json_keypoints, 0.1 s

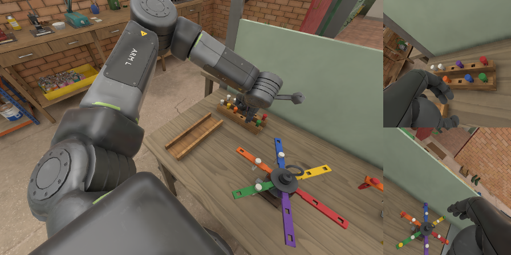R 416 -287 510, 0 0 -100, 100 0 0, 96, tips 15 -12 123, 21 106 124, 4 106 125, -13 107 122, -28 104 102. L 512 214 156, 0 2 -100, -82 -57 -1, 27, tips 15 -26 124, 24 -68 125, 7 -67 125, -10 -40 66, -21 -39 60. Base. Head 45 48. Camera 58 55 589, 45 47 -75, 71 -71 -2
{"right": {"points": [415.4, -286.6, 629.8, 357.6, -286.7, 509.8, 473.6, -286.8, 509.9], "thumb": [15.0, -12.0, 123.1], "index": [21.1, 105.6, 124.2], "middle": [4.0, 106.3, 125.3], "ring": [-12.5, 106.7, 121.6], "little": [-28.1, 104.4, 102.2]}, "left": {"points": [512.8, 211.5, 275.7, 493.1, 200.2, 155.6, 531.5, 227.1, 155.9], "thumb": [15.4, -25.7, 124.5], "index": [23.7, -67.8, 125.1], "middle": [6.7, -67.5, 124.9], "ring": [-9.7, -40.3, 65.9], "little": [-21.4, -38.8, 59.6]}, "base": [0.0, 0.0, 0.000], "head": [0.786, 0.839]}

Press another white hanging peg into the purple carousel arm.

{"right": {"points": [415.7, -285.8, 629.6, 357.8, -286.0, 509.5, 473.8, -286.1, 509.7]}, "left": {"points": [554.2, 250.1, 271.5, 534.4, 240.0, 151.3, 574.7, 262.9, 151.7], "thumb": [15.6, -26.6, 124.0], "index": [23.7, -67.3, 125.1], "middle": [6.7, -67.6, 124.9], "ring": [-9.7, -40.4, 66.1], "little": [-21.3, -38.8, 59.8]}, "head": [0.784, 0.838]}
